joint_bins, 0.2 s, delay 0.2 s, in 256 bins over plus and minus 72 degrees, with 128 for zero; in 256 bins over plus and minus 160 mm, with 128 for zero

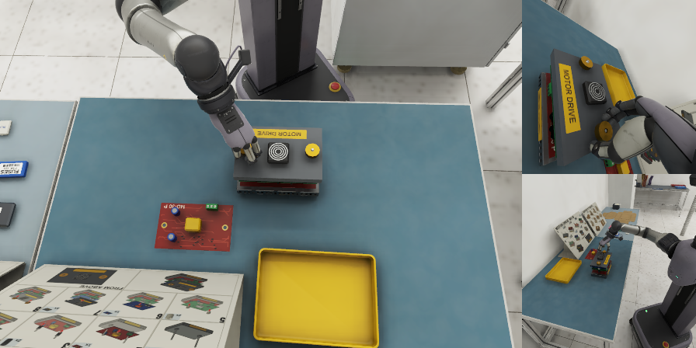R joints 145 107 54 117 -101 -76 9, 412 -379 122, -2 0 -100, 100 8 -2, 33, tips 13 17 104, 20 62 105, 5 62 105, -9 34 54. Torso joints 623. Base. Camera 717 -472 775, -34 13 -93, 47 88 -5

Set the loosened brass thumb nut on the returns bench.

125 111 123 126 125 110 178 104 128 128 128 128 128 128 128 128 128 128 128 128 128 128 128 128
